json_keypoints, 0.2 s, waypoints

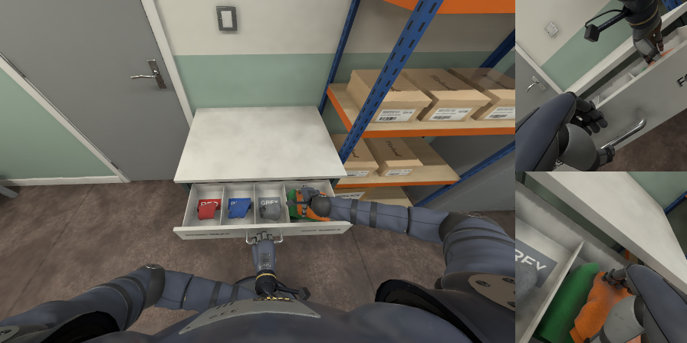R 473 -242 724, 2 0 -100, 99 -14 2, 96, tips 15 -12 123, 21 106 124, 4 109 125, -12 107 122, -28 101 104. L 302 -58 753, 50 -2 -87, -86 5 -50, 27, tips 15 -26 124, 21 -67 125, 4 -68 125, -12 -68 122, -27 -70 109. Base. Head -5 52. Camera 125 -7 1430, 61 -5 -79, -9 -100 0
{"right": {"points": [470.6, -241.4, 844.1, 415.9, -233.9, 722.8, 530.8, -249.5, 725.5], "thumb": [15.2, -12.2, 123.0], "index": [20.8, 105.7, 124.2], "middle": [3.9, 108.9, 125.4], "ring": [-12.5, 106.8, 121.8], "little": [-27.8, 101.1, 104.0]}, "left": {"points": [242.0, -55.0, 857.0, 281.8, -56.7, 741.5, 322.0, -58.8, 764.7], "thumb": [15.1, -26.0, 124.2], "index": [20.7, -67.5, 125.0], "middle": [3.8, -67.6, 124.9], "ring": [-12.2, -67.8, 121.8], "little": [-27.4, -70.3, 109.4]}, "base": [0.0, 0.0, 0.000], "head": [-0.088, 0.907]}

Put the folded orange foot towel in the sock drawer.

{"right": {"points": [468.7, -241.3, 843.2, 413.7, -233.8, 722.0, 528.6, -249.5, 724.4], "thumb": [15.3, -12.1, 123.1], "index": [20.8, 106.1, 124.4], "middle": [3.9, 107.8, 125.5], "ring": [-12.4, 106.9, 121.8], "little": [-28.5, 104.2, 102.1]}, "left": {"points": [242.1, -55.1, 857.0, 281.9, -56.8, 741.5, 322.0, -58.9, 764.6], "thumb": [15.2, -25.8, 124.1], "index": [20.8, -68.0, 124.8], "middle": [4.3, -68.0, 124.8], "ring": [-12.3, -67.3, 121.6], "little": [-27.5, -70.5, 109.4]}, "head": [-0.086, 0.907]}
